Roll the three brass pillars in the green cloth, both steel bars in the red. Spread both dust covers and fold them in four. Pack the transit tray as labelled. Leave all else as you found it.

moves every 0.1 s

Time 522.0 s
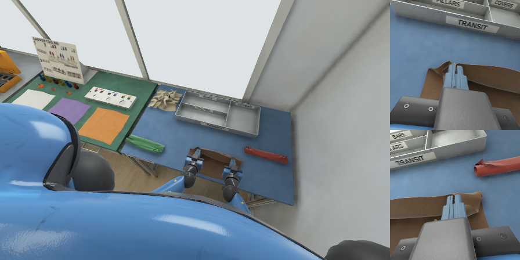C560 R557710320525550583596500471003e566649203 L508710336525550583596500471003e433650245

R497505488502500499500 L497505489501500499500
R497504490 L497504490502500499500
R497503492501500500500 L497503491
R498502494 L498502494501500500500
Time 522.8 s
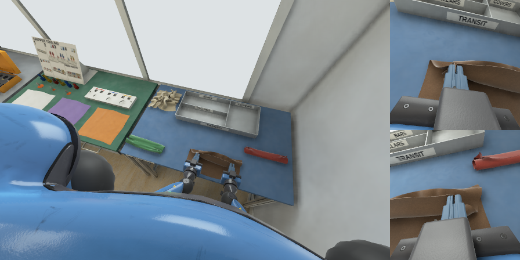C560 R556712315526548584596500471003e570648201 L506712331526547584596500471003e429649246

hold
hold
R499500499501500499500 L499500499501500500500
R499500497 L499501497
R499502495502500500500 L498502494502500499500
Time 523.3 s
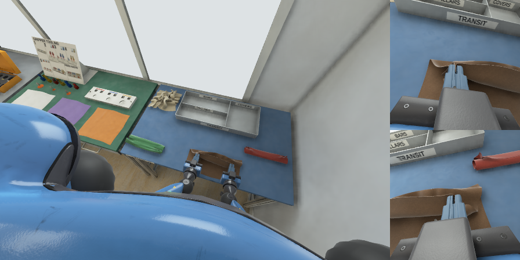C560 R555712315526547585596500471003e571648201 L506712330526546585596500471003e429649246

R498503493503500499500 L498502492503500499500
R498503491504500499500 L497503491503500499500
R498502491504500499500 L497503491503500499500
R497503492503500499500 L497503491503500499500
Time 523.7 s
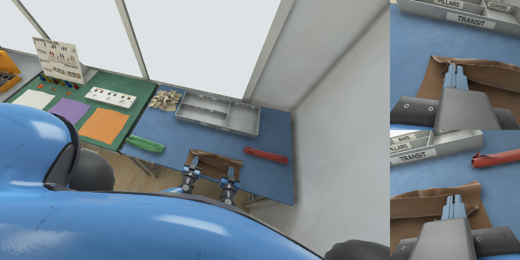C559 R554714311527541587596500471003e574648201 L505714326527542587596500471003e426648248

R497503492503500499500 L497503492503499499500
R498502492 L497503492
R498502493501500500500 L498502492502500500500
R498502493501500500500 L498502493
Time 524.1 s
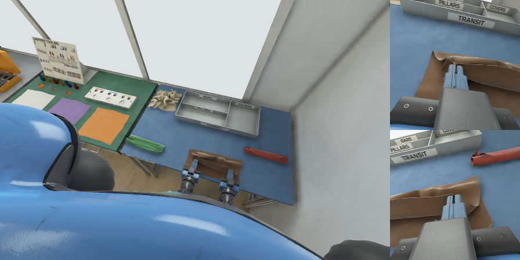C560 R553715308527539588596500471003e576647202 L503715323526538588596500471003e424648251

R498503493 L498502494
R499502495 L498502495
R500501497 L499501496
hold
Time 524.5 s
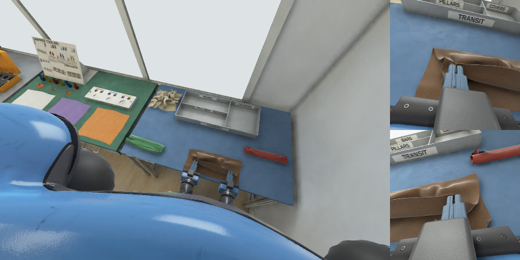C560 R553716306527538588596500471003e578647203 L503716321527538588596500471003e424648252

L500500500501500500500
hold
R500500500501500500500
hold
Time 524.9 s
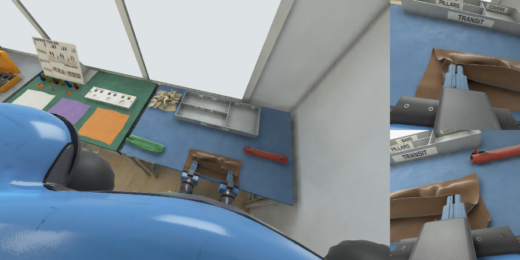C560 R553716306527538589596500471003e578647203 L503716321527538589596501471003e424648252

hold
R499499499 L499500499
R499499498 L499500497
R499500496 L498499496
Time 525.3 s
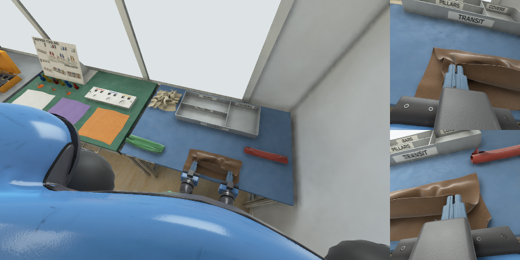C560 R553716305527538589596500471003e579647203 L503716320527538589596501471003e423648253

R499500494500500500510 L498499495499500500510
R500499494499500500505 L497499495499500500505
R501499496499500500512 L497499497500500500512
R502499497 L496500499500500500500
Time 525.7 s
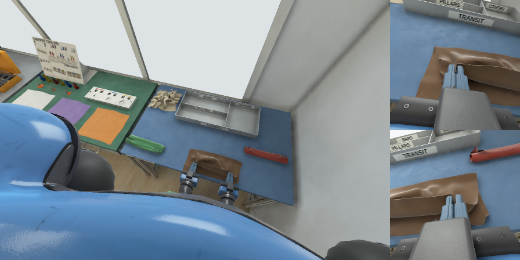C559 R553715303526539588596500471012e581647203 L502715318527538588596500471005e422647254

R503500498500500500518 L495500500499500500520
R503499498 L496499500
R504499498499500500509 L497499501499500500512
R504500499 L497500501
